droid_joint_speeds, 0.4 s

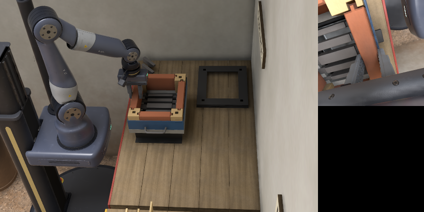R joints -29 5 118 0 57 119, 293 131 159, 0 0 -100, -100 -1 0, 28. Torso joints 410. Base. Camera 642 -1259 1465, -13 71 -69, 99 11 -8

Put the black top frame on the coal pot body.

[0.00, -0.01, -0.01, 0.00, 0.01, 0.00, 0.66, 0.000, 0.000, 0.000, 0.000]
